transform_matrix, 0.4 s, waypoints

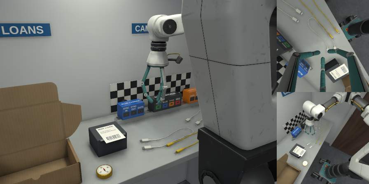R 492 -124 174, 0 2 -100, -48 88 2, 27, tips 0 -18 200, 23 13 200, -14 8 200. Base. Camera -178 280 481, 85 -41 -33, -43 -90 1
matrix: -0.878 -0.479 -0.004 0.492 -0.479 0.878 0.018 -0.124 -0.005 0.018 -1.000 0.174; gripper: 0.027; thumb: 0.000 -0.018 0.200; index: 0.023 0.013 0.200; middle: -0.014 0.008 0.200
base: 0.000 0.000 0.000

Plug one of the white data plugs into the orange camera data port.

matrix: -0.765 -0.645 -0.009 0.547 -0.645 0.764 0.013 -0.294 -0.002 0.016 -1.000 0.127
